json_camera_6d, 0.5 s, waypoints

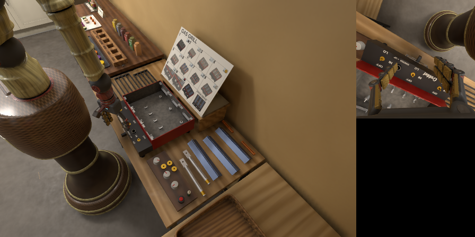R -300 31 1002, 2 63 78, -91 -31 27, 99. Base. Camera 946, 0 -62 -78
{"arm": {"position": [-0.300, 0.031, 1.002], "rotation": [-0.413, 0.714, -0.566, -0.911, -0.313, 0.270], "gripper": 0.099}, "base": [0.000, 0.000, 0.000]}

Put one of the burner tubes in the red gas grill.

{"arm": {"position": [-0.299, 0.027, 1.000], "rotation": [-0.398, 0.717, -0.572, -0.917, -0.302, 0.259], "gripper": 0.036}, "base": [0.000, 0.000, 0.000]}
